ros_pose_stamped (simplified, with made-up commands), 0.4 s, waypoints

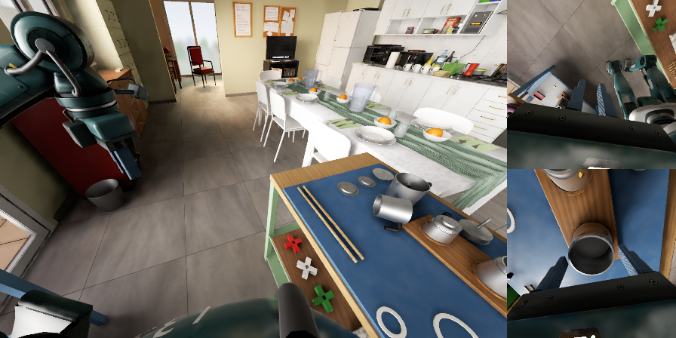R 242 -614 925, 0 2 -100, 45 -89 -2, 93. L 334 320 1095, -1 1 -100, -41 -91 0, 23. Base. Head 11 39. Camera 114 16 1314, 77 15 -62, 19 -98 0
right_pose: {position: {x: 0.2422, y: -0.6143, z: 0.9249}, orientation: {x: -0.972, y: -0.233, z: -0.002, w: 0.011}}
right_gripper: {position: 0.0927}
left_pose: {position: {x: 0.3344, y: 0.3198, z: 1.0950}, orientation: {x: -0.978, y: 0.209, z: 0.005, w: 0.003}}
left_gripper: {position: 0.0235}
base: {forward: 0.0000, left: 0.0000, turn_left: 0.000}
head: {pan: 0.188, tilt: 0.672}

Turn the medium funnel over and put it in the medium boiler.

right_pose: {position: {x: 0.2481, y: -0.6163, z: 0.9479}, orientation: {x: -0.973, y: -0.232, z: -0.001, w: 0.012}}
left_pose: {position: {x: 0.3342, y: 0.3200, z: 1.0952}, orientation: {x: -0.978, y: 0.209, z: 0.005, w: 0.003}}
base: {forward: -0.0001, left: 0.0000, turn_left: 0.000}
